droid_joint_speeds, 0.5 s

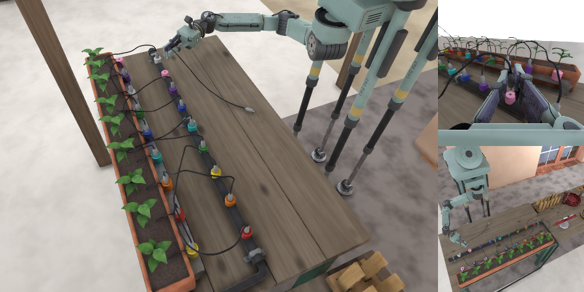R joints 108 71 -85 100 -31 40 -76, 717 -311 125, 87 49 -4, 49 -87 2, 11. Torso joints 612. Base. Camera 974 733 841, -26 -57 -78, -91 41 0

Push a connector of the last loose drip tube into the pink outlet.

[0.02, -0.08, -0.04, -0.03, -0.03, 0.03, -0.07, 1.00, 0.000, 0.000, 0.000, 0.000]
